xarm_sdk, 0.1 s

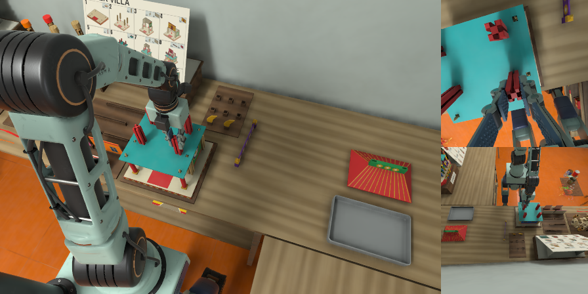R 407 57 985, 0 1 -100, 0 -100 -1, 19. Base. Camera -15 -245 1745, 50 19 -85, 31 -95 -3
arm.set_servo_cartesian([406.5, 57.4, 985.5, -179.4, 0.1, -0.2])
arm.set_gripper_position(119)
base.move(0.0, 0.0, 0.0)

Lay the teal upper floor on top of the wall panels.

arm.set_servo_cartesian([406.5, 57.4, 984.5, -179.4, 0.1, -0.2])
arm.set_gripper_position(225)
base.move(-0.1, 0.0, 0.0)
